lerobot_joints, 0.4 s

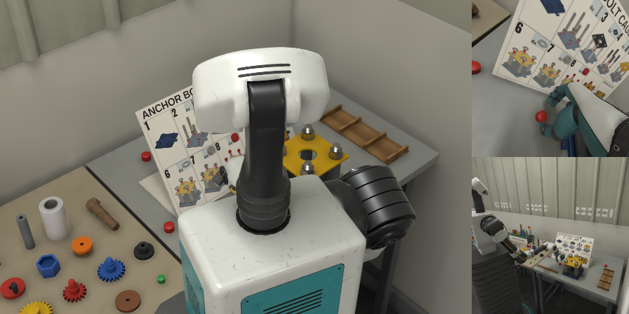R joints 22 -3 72 -4 -57 1, 573 -210 51, 0 -1 -100, 100 0 0, 43, tips 15 18 124, 24 76 125, 7 76 126, -10 41 66, -21 39 60. Torso joints 456. Base. Camera -539 242 1237, 70 -28 -66, -39 -92 -2
{"j1.pos": 22.3, "j2.pos": -2.7, "j3.pos": 72.0, "j4.pos": -3.7, "j5.pos": -57.4, "j6.pos": 1.2, "grip.pos": 45, "thumb_x.pos": 14.9, "thumb_y.pos": 17.8, "thumb_z.pos": 124.1, "index_x.pos": 23.7, "index_y.pos": 75.6, "index_z.pos": 125.3, "middle_x.pos": 6.6, "middle_y.pos": 75.8, "middle_z.pos": 125.5, "ring_x.pos": -10.1, "ring_y.pos": 40.6, "ring_z.pos": 66.2, "little_x.pos": -21.2, "little_y.pos": 38.8, "little_z.pos": 59.8, "t1.pos": 455.8, "forward.pos": 0.0, "left.pos": 0.0, "turn_left.pos": 0.0}

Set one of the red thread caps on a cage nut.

{"j1.pos": 22.8, "j2.pos": -2.3, "j3.pos": 66.2, "j4.pos": -3.3, "j5.pos": -52.1, "j6.pos": 1.4, "grip.pos": 45, "thumb_x.pos": 15.0, "thumb_y.pos": 17.9, "thumb_z.pos": 124.1, "index_x.pos": 24.0, "index_y.pos": 75.6, "index_z.pos": 125.5, "middle_x.pos": 6.6, "middle_y.pos": 75.2, "middle_z.pos": 125.3, "ring_x.pos": -10.2, "ring_y.pos": 40.7, "ring_z.pos": 65.7, "little_x.pos": -20.9, "little_y.pos": 39.2, "little_z.pos": 59.5, "t1.pos": 455.8, "forward.pos": 0.0, "left.pos": 0.0, "turn_left.pos": 0.0}
